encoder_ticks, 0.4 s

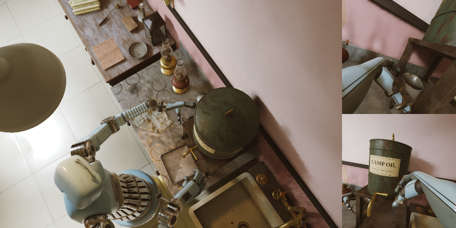R joints 37 62 -23 131 51 -54 67, 495 -64 394, 5 56 -83, 95 23 21, 36, tips 17 63 127, 25 115 127, 6 115 127, -11 116 122, -28 119 106. L joints 17 34 3 62 102 -38 -9, 609 309 116, 20 -86 -47, -97 -23 0, 108, tips 16 -23 126, 25 -155 127, 6 -155 127, -11 -156 122, -28 -156 103. Torso joints 547. Camera 441 -186 1851, 4 30 -95, 96 -29 -5
2474,2753,1786,3541,2629,1434,2806,36,17,63,127,25,115,127,6,115,127,-11,116,122,-28,119,106,2239,2430,2081,2751,3204,1611,1940,108,16,-23,126,25,-155,127,6,-155,127,-11,-156,122,-28,-156,103,547

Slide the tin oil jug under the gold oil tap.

2473,2753,1786,3542,2629,1434,2807,36,16,63,127,25,116,127,6,116,127,-11,116,122,-28,120,106,2305,2399,2074,2658,3219,1562,1865,108,16,-23,126,25,-155,127,6,-155,127,-11,-156,122,-28,-156,103,547
